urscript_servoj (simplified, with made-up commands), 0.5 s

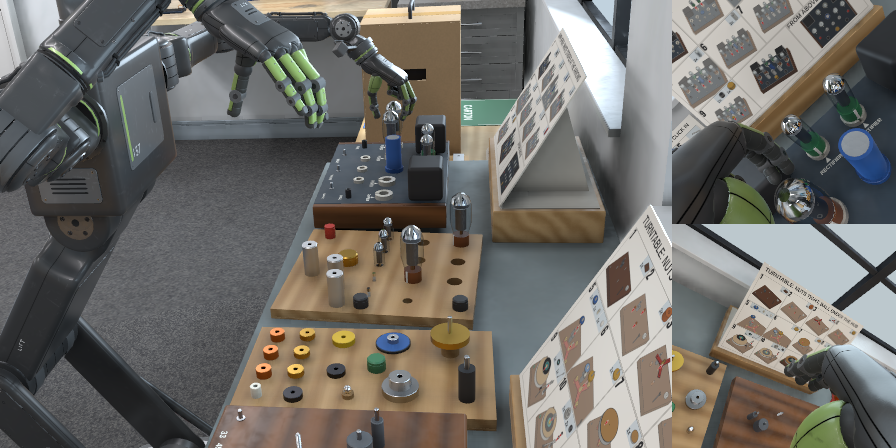R joints 129 65 -84 106 -93 104 -128, 422 -336 453, -1 0 -100, 97 -26 -1, 96, tips 15 -12 123, 21 106 124, 4 106 125, -13 107 122, -28 104 102. L joints 91 85 -93 84 100 -52 -15, 481 527 173, 0 -1 -100, -98 17 0, 47, tips 14 -14 124, 23 -77 126, 6 -75 125, -10 -43 57, -22 -41 52. Torso joints 441. Base. Camera 650 -1253 735, -16 89 -42, 99 14 -7
right: servoj([2.2592, 1.1396, -1.4638, 1.8477, -1.6222, 1.8234, -2.2404])
right: rq_move(0)
right: set_thumb([0.015, -0.012, 0.123])
right: set_index([0.021, 0.106, 0.124])
right: set_middle([0.004, 0.106, 0.125])
right: set_ring([-0.013, 0.107, 0.122])
right: set_little([-0.028, 0.104, 0.102])
left: servoj([1.5923, 1.4846, -1.6279, 1.4578, 1.7408, -0.9079, -0.2576])
left: rq_move(131)
left: set_thumb([0.014, -0.014, 0.124])
left: set_index([0.023, -0.077, 0.126])
left: set_middle([0.006, -0.075, 0.125])
left: set_ring([-0.010, -0.043, 0.057])
left: set_little([-0.022, -0.041, 0.052])
set_torso([0.441])
set_base([0.000, 0.000, 0.0000])

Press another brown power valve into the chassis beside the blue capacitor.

right: servoj([2.2578, 1.1389, -1.4646, 1.8461, -1.6233, 1.8219, -2.2411])
left: servoj([1.6619, 1.4462, -1.5296, 1.6616, 1.5093, -1.0600, 0.1610])
left: rq_move(105)
left: set_thumb([0.015, -0.011, 0.124])
left: set_index([0.023, -0.083, 0.126])
left: set_middle([0.007, -0.082, 0.125])
left: set_ring([-0.010, -0.041, 0.064])
left: set_little([-0.021, -0.039, 0.059])
set_base([0.000, 0.000, 0.0001])
